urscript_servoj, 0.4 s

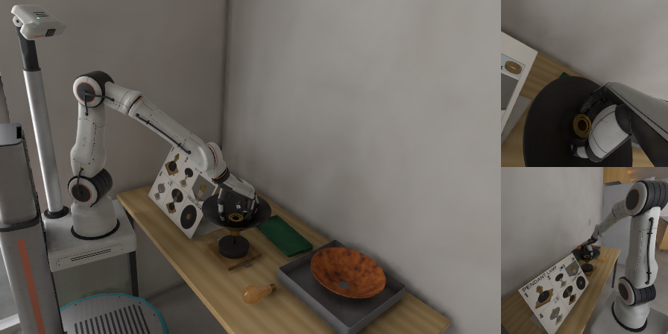R joints 39 2 119 25 38 -68, 516 -256 171, -4 0 -100, 99 -9 -4, 66, tips 21 23 177, 34 111 179, 9 110 178, -14 57 94, -30 56 85. Torso joints 458. Camera -58 -1252 905, 48 77 -42, 86 -50 8
servoj([0.6737, 0.0419, 2.0836, 0.4360, 0.6631, -1.1940])
rq_move(131)
set_thumb([0.021, 0.023, 0.177])
set_index([0.034, 0.111, 0.179])
set_middle([0.009, 0.110, 0.178])
set_ring([-0.014, 0.057, 0.094])
set_little([-0.030, 0.056, 0.085])
set_torso([0.458])

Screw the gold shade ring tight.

servoj([0.7455, 0.1938, 1.8958, 0.4197, 1.0892, -1.8761])
set_index([0.034, 0.110, 0.179])
set_middle([0.009, 0.111, 0.178])
set_little([-0.030, 0.056, 0.084])
